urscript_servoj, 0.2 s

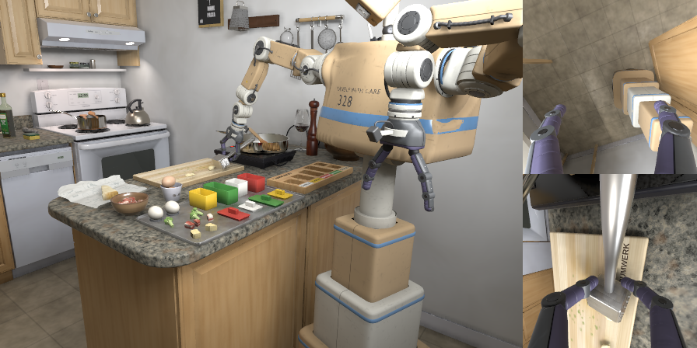R joints -2 109 -76 90 -6 -4 -18, 103 -776 987, 10 -40 -91, -31 86 -41, 33, tips 0 -25 146, 0 24 147. L joints 115 48 -102 133 -84 16 -96, 294 284 1140, 0 0 -100, 0 -100 0, 126, tips 0 75 146, 0 -74 147. Torso joints 658. Base. Camera 912 747 1376, -53 -81 -27, -84 54 1
servoj([-0.0410, 1.9084, -1.3223, 1.5622, -0.1111, -0.0727, -0.3127]) # right
rq_move(189) # right
set_thumb([0.000, -0.025, 0.146]) # right
set_index([0.000, 0.024, 0.147]) # right
servoj([1.9984, 0.8341, -1.7724, 2.3196, -1.4616, 0.2872, -1.6684]) # left
rq_move(0) # left
set_thumb([0.000, 0.075, 0.146]) # left
set_index([0.000, -0.074, 0.147]) # left
set_torso([0.658])
set_base([0.000, 0.000, 0.0000])

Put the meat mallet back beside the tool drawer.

servoj([-0.0406, 1.9078, -1.3222, 1.5610, -0.1113, -0.0728, -0.3127]) # right
rq_move(200) # right
set_thumb([0.000, -0.020, 0.146]) # right
set_index([0.000, 0.019, 0.147]) # right
servoj([1.9983, 0.8322, -1.7722, 2.3192, -1.4616, 0.2875, -1.6668]) # left
